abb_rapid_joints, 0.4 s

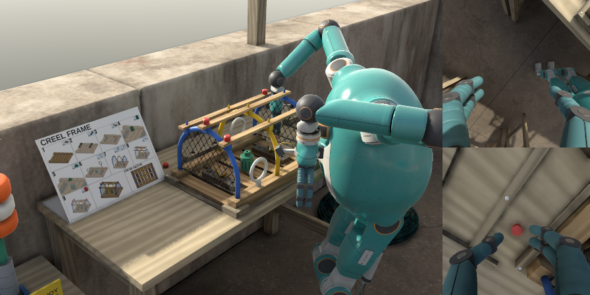R joints 73 116 -101 125 89 -50 -63, 247 -480 46, -1 1 -100, 6 100 1, 42, tips 0 -30 146, 12 29 147, -12 29 147. L joints 85 122 -65 130 -66 88 -69, 269 414 265, 0 1 -100, -16 -99 -1, 110, tips 0 65 145, 12 -63 146, -12 -63 147. Torso joints 476. Base. Camera 491 1551 955, 0 -90 -44, -100 0 0
T_ROB_R: MoveAbsJ [73.3,115.5,-100.8,125.0,89.2,-50.3,-63.1], vmax, fine, tool0;
T_ROB_R: g_MoveTo 41.7;
T_ROB_R: Set_thumb [0.0,-29.9,145.5];
T_ROB_R: Set_index [11.5,29.0,146.8];
T_ROB_R: Set_middle [-11.5,28.7,146.7];
T_ROB_L: MoveAbsJ [85.2,122.3,-65.0,130.3,-65.8,88.0,-69.0], vmax, fine, tool0;
T_ROB_L: g_MoveTo 110.4;
T_ROB_L: Set_thumb [0.0,64.7,145.4];
T_ROB_L: Set_index [11.5,-62.5,146.3];
T_ROB_L: Set_middle [-11.5,-63.0,146.6];
Set_torso [476.1];
Set_base [0.0,0.0,0.0];

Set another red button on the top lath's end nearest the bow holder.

T_ROB_R: MoveAbsJ [71.8,113.3,-101.8,123.7,87.4,-48.0,-61.8], vmax, fine, tool0;
T_ROB_R: g_MoveTo 32.5;
T_ROB_R: Set_thumb [0.0,-24.9,145.5];
T_ROB_R: Set_index [11.5,24.0,146.9];
T_ROB_R: Set_middle [-11.5,23.7,146.7];
T_ROB_L: MoveAbsJ [85.2,122.2,-65.0,130.2,-65.8,88.1,-69.0], vmax, fine, tool0;
T_ROB_L: g_MoveTo 110.2;
T_ROB_L: Set_thumb [0.0,65.2,145.8];
T_ROB_L: Set_index [11.5,-63.2,146.1];
T_ROB_L: Set_middle [-11.5,-63.3,146.5];
